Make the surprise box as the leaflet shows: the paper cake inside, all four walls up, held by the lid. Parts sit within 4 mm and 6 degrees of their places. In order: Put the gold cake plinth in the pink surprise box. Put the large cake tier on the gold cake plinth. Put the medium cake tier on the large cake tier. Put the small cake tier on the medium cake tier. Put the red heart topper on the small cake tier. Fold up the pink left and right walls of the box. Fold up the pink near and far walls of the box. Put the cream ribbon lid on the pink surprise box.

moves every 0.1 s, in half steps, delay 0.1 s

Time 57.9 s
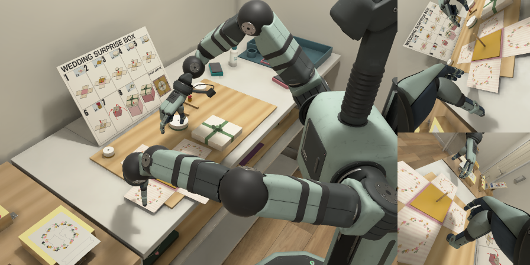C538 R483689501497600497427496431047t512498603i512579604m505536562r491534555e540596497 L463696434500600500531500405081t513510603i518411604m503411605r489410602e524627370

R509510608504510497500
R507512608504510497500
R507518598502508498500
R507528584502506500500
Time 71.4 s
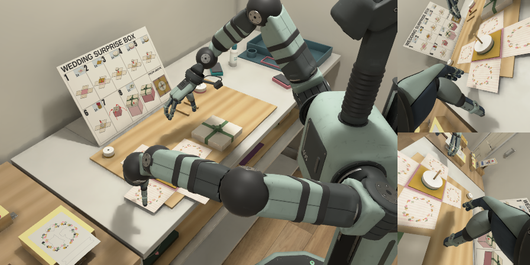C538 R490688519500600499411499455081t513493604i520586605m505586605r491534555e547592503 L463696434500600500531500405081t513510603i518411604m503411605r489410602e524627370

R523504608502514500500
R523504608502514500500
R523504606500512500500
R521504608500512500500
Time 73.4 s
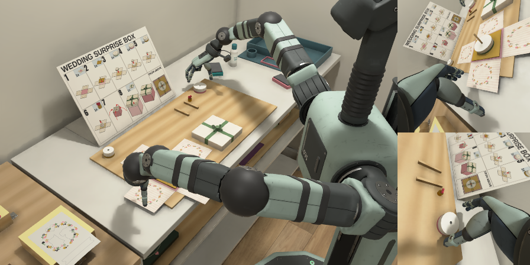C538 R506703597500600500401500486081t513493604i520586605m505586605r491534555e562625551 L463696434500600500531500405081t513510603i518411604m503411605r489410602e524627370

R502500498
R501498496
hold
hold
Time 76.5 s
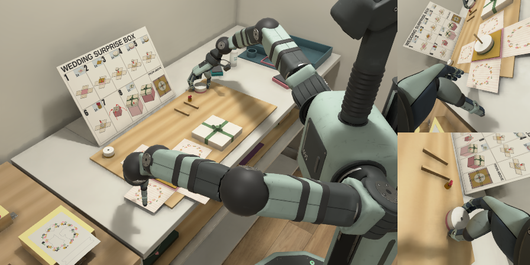C538 R506713597500600500401500486047t513508604i520569605m505568605r492534551e561631553 L463696434500600500531500405081t513510603i518411604m503411605r489410602e524627370

R504462497r500500498
R503434495
R503414493
R500414478500498500500
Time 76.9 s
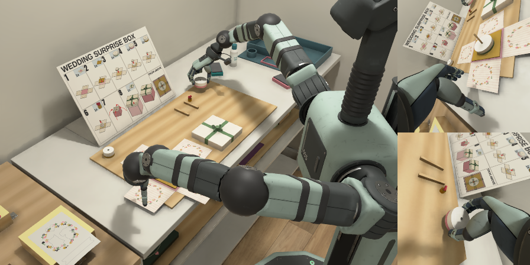C538 R506704597500600500401500486047t513508605i520569605m505568605r492534550e562627552 L463696434500600500531500405081t513510603i518411604m503411605r489410602e524627370

R496432454500494500500t500508500r500501499
R489458429500490500500
R483478405500486500500
R483492393500486500500
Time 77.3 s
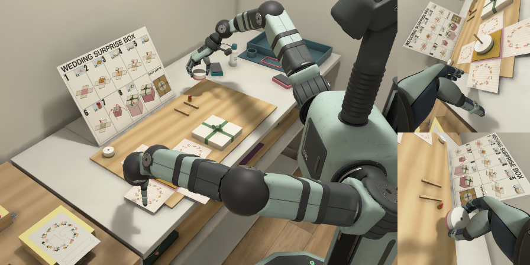C538 R503692583500600500402500480047t513508605i520569605m505568605r492535549e558611542 L463696434500600500531500405081t513510603i518411604m503411605r489410602e524627370

R482496387500484500500
R482494389500484500500
R482494387500486500500
R482494389500486500500
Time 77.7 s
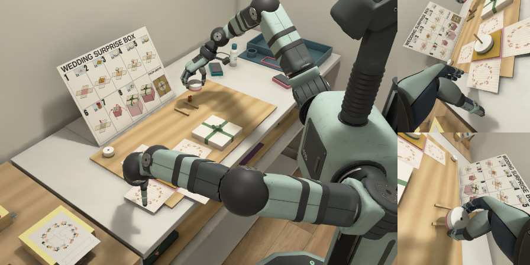C538 R500691563500600500405500470047t513508605i520569605m505568605r492535549e553603531 L463696434500600500531500405081t513510603i518411604m503411605r489410602e524627370

R480494388500484498500
R480494388500484498500
R482494389500486500500
R483494391500486500500
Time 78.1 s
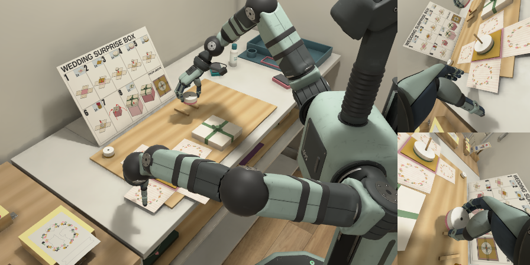C538 R494690537500600501409500459047t513508605i520569605m505568605r492535549e547596514 L463696434500600500531500405081t513510603i518411604m503411605r489410602e524627370

R482494389500486500500
R482494389500484500500
R480494390498484500500
R480494388498486500500
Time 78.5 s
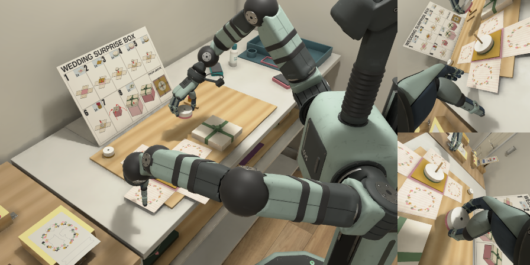C538 R491690517500600501413501451047t513508605i520569605m505568605r492535549e545593503 L463696434500600500531500405081t513510603i518411604m503411605r489410602e524627370

R482494387500486500500t499508499i500497500r500501499
R482494389500486502500
R482496389500486502500e492506430
R483500402500488500500
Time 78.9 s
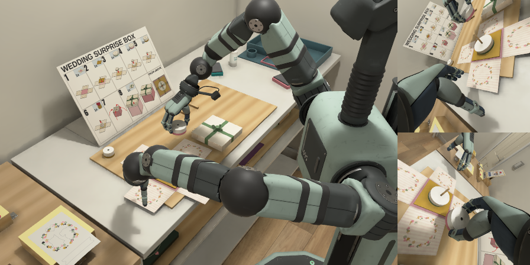C538 R486689491500600501419500441047t512509604i520569605m505568605r492536548e544592485 L463696434500600500531500405081t513510603i518411604m503411605r489410602e524627370

R485504415500492500500
R487508429
R491512439
R494510454
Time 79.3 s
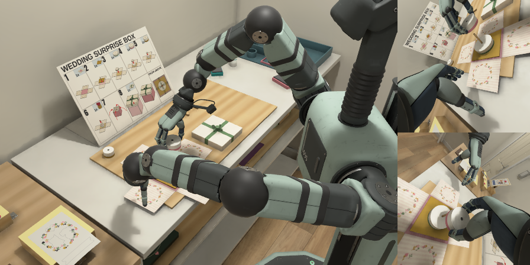C538 R483691476500600501421501438047t512509604i520569605m505568605r492536548e543594475 L463696434500600500531500405081t513510603i518411604m503411605r489410602e524627370

R498504476
R501500496
hold
hold
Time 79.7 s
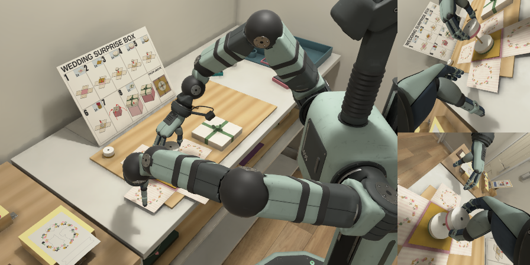C538 R482691473500600501421500438047t512509604i520569605m505568605r492536548e543594473 L463696434500600500531500405081t513510603i518411604m503411605r489410602e524627370

hold
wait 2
R502498502t501508500i500496500m500496500
hold
hold
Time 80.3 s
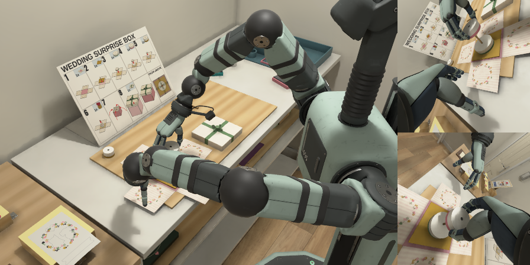C538 R482691473500600500421500438047t512509605i520569605m505568605r492536548e543594473 L463696434500600500531500405081t513510603i518411604m503411605r489410602e524627370

hold
R500500500
R498502498
R498504498
R500504500
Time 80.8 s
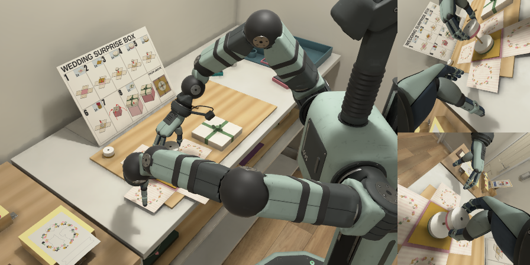C538 R482692473500600500421500438047t513509605i520569605m505568606r492536548e542595473 L463696434500600500531500405081t513510603i518411604m503411605r489410602e524627370

R502508500
R502514500
R502528500
R502540500
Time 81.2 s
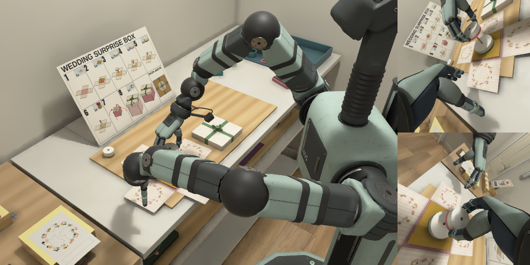C538 R481694473500600501421500438047t513509605i520569605m505568606r492536548e540596474 L463696434500600500531500405081t513510603i518411604m503411605r489410602e524627370

R502546500
R502544500
R502532500
R502518502
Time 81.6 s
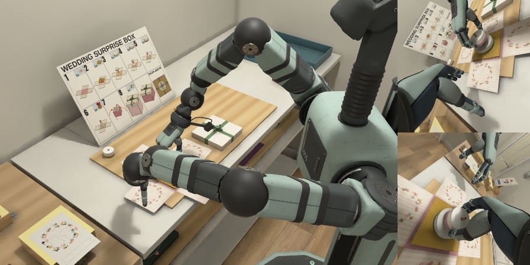C538 R481704473500600501421500438047t513509605i520569605m505568606r492536548e535601474 L463696434500600500531500405081t513510603i518411604m503411605r489410602e524627370

R504508501
R502504502
R502502500t502508499
hold
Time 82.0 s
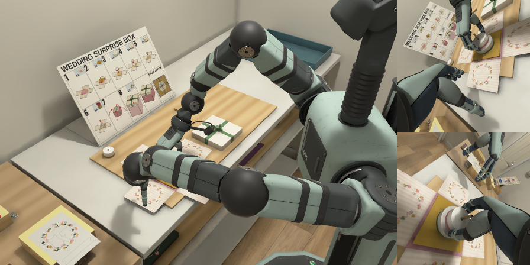C538 R482706473500600501421500439047t513509605i520569605m505568606r492536548e534602475 L463696434500600500531500405081t513510603i518411604m503411605r489410602e524627370

hold
hold
Rt500504500i500498500m500498500
Rt499500500i500499500m500500501
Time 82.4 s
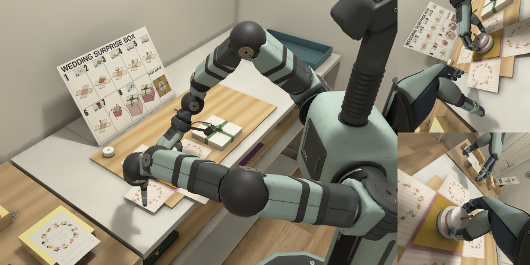C538 R482706473500600501421500439047t514509604i520569605m505568606r492536548e534602475 L463696434500600500531500405081t513510603i518411604m503411605r489410602e524627370

Rt500499500i500501500m500501500
hold
Rt500499500i500502500m500501499
Rt500499500m500502500
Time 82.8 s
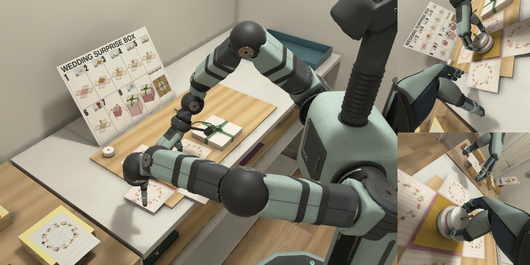C538 R482706473500600501421500439050t514507604i520570605m505569606r492536548e534602475 L463696434500600500531500405081t513510603i518411604m503411605r489410602e524627370

Rt500495500i500505500m500505500
Rt500493500i500508500m500509500r500499504
Rt499494500r500498505
Rr500498506
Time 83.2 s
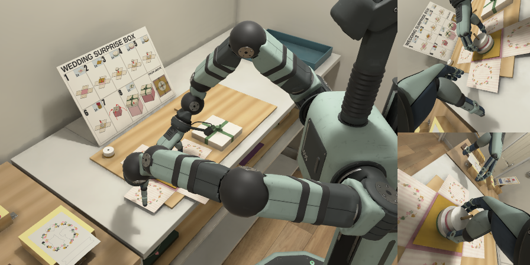C538 R482706473500600501421500439064t513501604i520577606m505577606r492535551e534602475 L463696434500600500531500405081t513510603i518411604m503411605r489410602e524627370

Rr500499504
Rr500500503
hold
hold
R502456500
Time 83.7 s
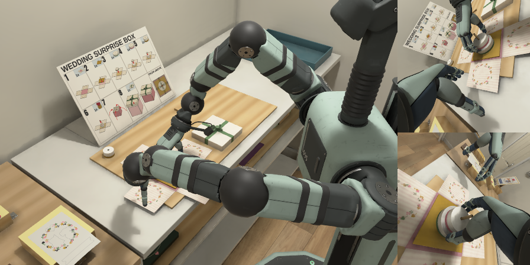C538 R482706473500600501421500439066t513500604i520579605m505578605r492534555e534602475 L463696434500600500531500405081t513510603i518411604m503411605r489410602e524627370

R502414500
R496402503e548458494
R483418509500504500500e532476498
R453452519500514500500e501498508
